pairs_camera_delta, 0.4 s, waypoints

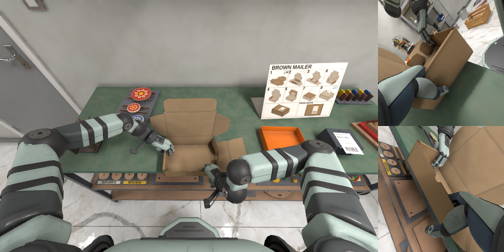R 83 224 627, -4 59 81, -36 -76 54, 54, tips 12 6 104, 18 73 105, 4 72 105, -10 72 102. L -113 137 724, 7 63 77, -98 -9 16, 3, tips 15 -36 104, 16 -52 105, 3 -51 104, -11 -48 102. Base. Head 0 52. Camera 1471, 0 -61 -79

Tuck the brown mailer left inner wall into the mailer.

R: position x=+0 y=-4 z=-2 grip=+1 thumb thumb_x=+0 thumb_y=-2 thumb_z=+0 index index_x=-1 index_y=+0 index_z=+1 middle middle_x=+0 middle_y=+3 middle_z=+0 ring ring_x=+0 ring_y=+3 ring_z=+0 | L: position x=-1 y=+1 z=+0 rotation rx=-0.1 ry=+0.0 rz=+0.0 grip=-3 thumb thumb_x=+1 thumb_y=-20 thumb_z=-9 index index_x=+1 index_y=+14 index_z=-5 middle middle_x=+0 middle_y=+3 middle_z=-1 ring ring_x=+0 ring_y=+3 ring_z=-1 | base forward=+0 left=+0 turn_left=+0.0 | head pan=+0.0 tilt=-0.1
